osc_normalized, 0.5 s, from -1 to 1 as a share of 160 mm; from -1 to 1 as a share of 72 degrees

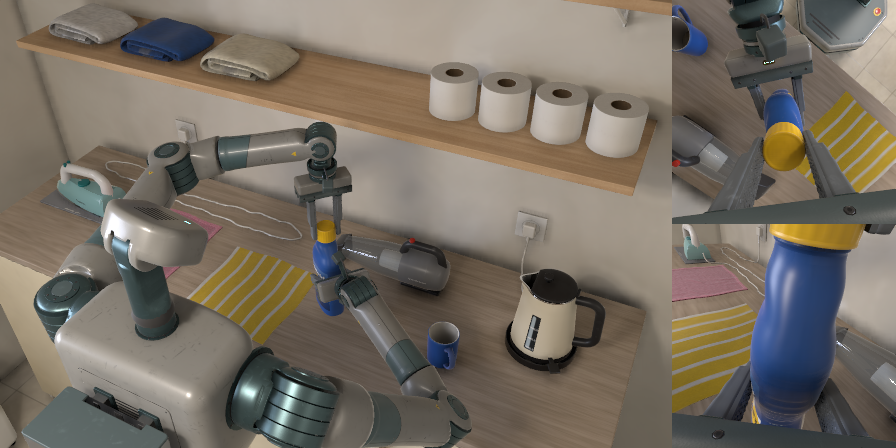R 683 61 163, 55 66 -50, 77 -64 -1, 59. L 675 52 323, 0 0 -100, -73 69 0, 48. Camera -456 -631 1402, 68 39 -63, 47 -88 -4

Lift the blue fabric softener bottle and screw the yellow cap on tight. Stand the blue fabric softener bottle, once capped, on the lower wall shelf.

[0.000, 0.000, 0.000, 0.000, 0.000, 0.000, 0.23, 0.000, 0.002, 0.004, -0.003, -0.003, -0.275, 0.40]
